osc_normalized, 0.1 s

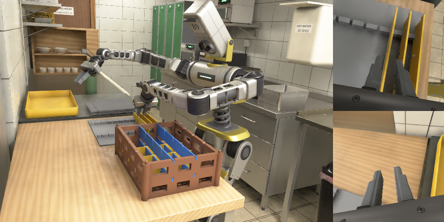R 573 -447 227, 75 16 -64, 21 -98 0, 20. L 333 -219 85, -15 -59 -79, -97 24 0, 20. Base. Camera 1075 920 497, -60 -75 -28, -79 61 6

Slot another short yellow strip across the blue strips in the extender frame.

[0.000, 0.000, 0.000, 0.000, 0.000, 0.000, 0.63, -0.001, 0.000, -0.064, 0.000, 0.000, 0.000, 0.64, 0.000, 0.000, 0.000]
